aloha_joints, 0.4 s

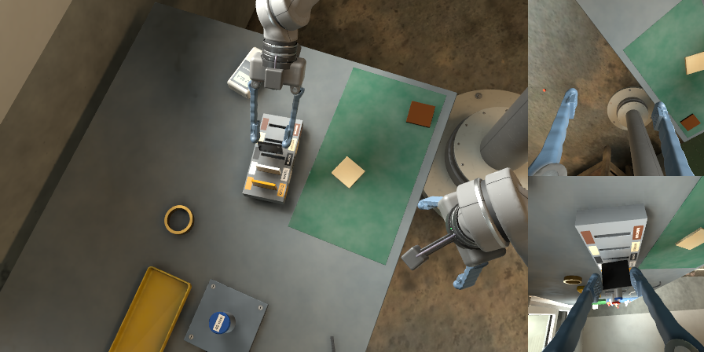R joints 52 22 -54 66 89 -60 159, 716 -52 82, 38 59 -71, -87 49 -5, 48. L joints 60 49 -62 106 116 -124 95, 504 260 155, 0 0 -100, 0 -100 0, 124. Camera 724 305 962, 4 -31 -95, -94 31 -14
[1.051, 0.850, -1.078, 1.856, 2.026, -2.167, 1.653, 1.00, 0.904, 0.385, -0.940, 1.150, 1.560, -1.047, 2.767, 0.38]

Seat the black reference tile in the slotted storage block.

[1.051, 0.850, -1.078, 1.856, 2.026, -2.167, 1.653, 1.00, 0.902, 0.381, -0.940, 1.144, 1.556, -1.045, 2.824, 0.34]
